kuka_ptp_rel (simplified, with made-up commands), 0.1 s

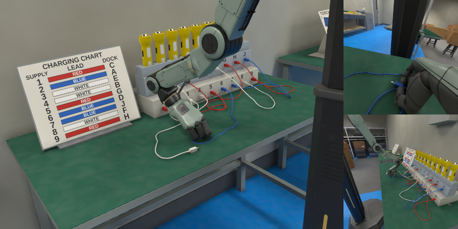R joints 4 21 44 -7 -108 -152, 395 -92 -1, -17 -39 -91, -92 40 0, 0, tips 22 41 128, 25 68 130, 8 52 79, -13 49 70. Torso joints 828. Base. Camera -315 828 599, 63 -67 -40, -75 -66 -7

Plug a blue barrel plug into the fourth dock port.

PTP_REL {A1 -0.02, A2 -0.61, A3 1.79, A4 -0.04, A5 -1.16, A6 -0.14}
